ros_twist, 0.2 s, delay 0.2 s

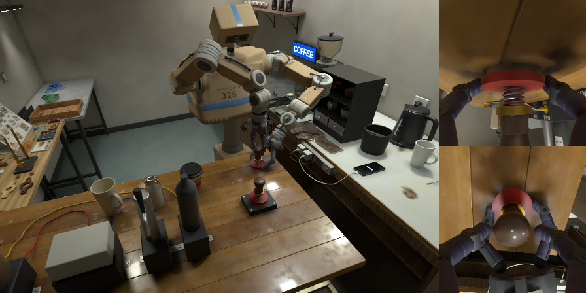R 376 -80 1197, 1 0 -100, -99 12 -1, 49, tips 0 -33 146, 0 33 147. L 376 -79 1117, 6 -74 -67, 100 8 0, 60, tips 0 39 145, 0 -38 146. Base. Camera 1134 -642 1829, -75 37 -55, 47 88 -5

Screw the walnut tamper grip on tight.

right_twist: {linear: {x: 0.001, y: 0.002, z: -0.001}, angular: {x: -0.01, y: 0.01, z: 2.01}}
right_gripper: {position: 0.049}
right_thumb: {thumb_x: 0.000, thumb_y: 0.000, thumb_z: 0.000}
right_index: {index_x: 0.000, index_y: 0.000, index_z: 0.000}
left_twist: {linear: {x: 0.000, y: 0.000, z: 0.000}, angular: {x: 0.00, y: 0.00, z: 0.00}}
left_gripper: {position: 0.046}
left_thumb: {thumb_x: 0.000, thumb_y: 0.000, thumb_z: 0.000}
left_index: {index_x: 0.000, index_y: 0.000, index_z: 0.000}
cmd_vel: {linear: {x: 0.000, y: 0.000}, angular: {z: 0.00}}
